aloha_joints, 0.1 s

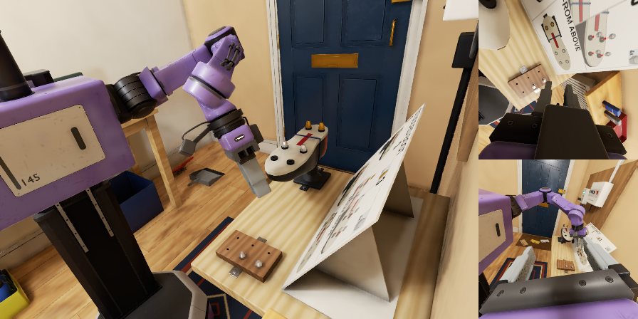R joints 133 79 63 129 11 -55 99, 364 -90 1174, -6 99 -15, 90 12 41, 94. L joints 128 62 58 119 60 83 -83, 526 250 985, 44 2 -90, 81 -44 39, 26. Torso joints 689. Camera 827 -36 1293, -67 55 -50, 69 71 -14
[2.242, 1.080, 1.016, 2.080, 1.048, 1.449, -1.445, 0.28, 2.325, 1.383, 1.107, 2.252, 0.187, -0.959, 1.733, 1.00, 0.689]

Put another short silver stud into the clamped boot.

[2.065, 0.873, 1.034, 1.864, 1.242, 1.422, -1.441, 0.28, 2.323, 1.382, 1.107, 2.251, 0.189, -0.959, 1.732, 1.00, 0.689]
